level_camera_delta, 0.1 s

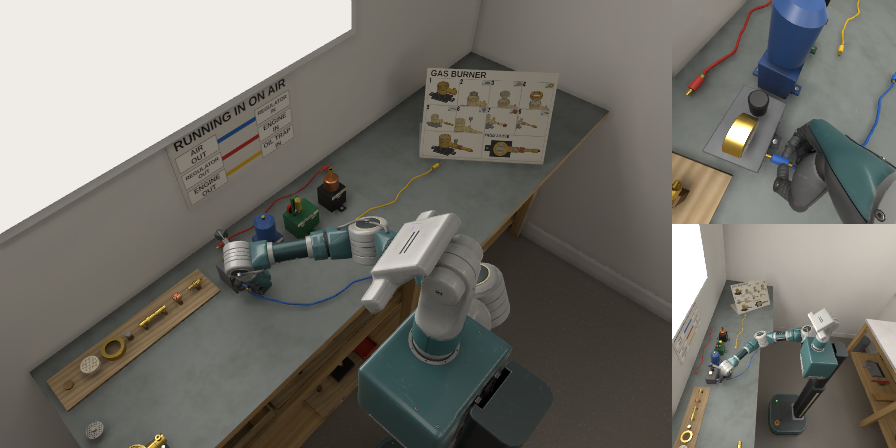R -287 1203 768, -45 89 -13, 68 43 60, 1, tips 17 34 106, 19 56 108, 7 45 62, -10 43 56, -22 42 51. Base. Camera 1227, -2 77 64, 100 3 0

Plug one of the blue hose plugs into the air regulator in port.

R496500502500501500499t503515492i503486491m500500500r500500499l501499500 B500500500
